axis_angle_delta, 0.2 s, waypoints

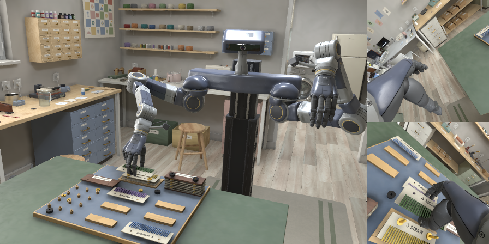R 480 -307 926, 0 0 -100, 100 0 0, 54, tips 15 12 124, 24 82 126, 6 82 125, -10 41 57, -22 41 52. L 442 322 1212, 0 0 -100, -100 0 0, 96, tips 15 12 123, 21 -106 124, 4 -106 125, -13 -107 122, -28 -104 102. Base. Camera 1509 271 1482, -90 -34 -29, -36 93 3

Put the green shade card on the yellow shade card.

right position: -0.9 -1.1 0.3; rotation: -0.18 0.98 0.06 0.3; gripper: 3.9; thumb: 0.0 0.7 -0.1; index: 0.0 -0.2 -0.1; middle: 0.0 -0.4 -0.1; ring: 0.0 0.0 0.0; little: 0.1 -0.1 0.1
left position: 0.1 0.1 -0.1
base: 0.1 0.1 0.0
